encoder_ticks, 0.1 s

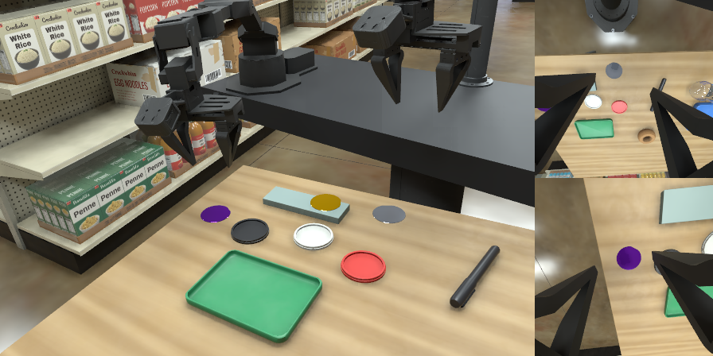R joints 34 56 32 5 95 13, 524 -137 90, -8 4 -100, -36 93 7, 66. L joints 51 20 77 0 86 47, 338 122 183, -3 4 -100, 7 100 4, 66. Camera 909 397 415, -60 -63 -49, -69 72 -8
2435,2682,2411,2101,3132,2193,66,2634,2276,2920,2046,3031,2587,66

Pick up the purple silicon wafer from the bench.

2426,2781,2263,2101,3185,2167,66,2634,2276,2920,2046,3031,2587,66
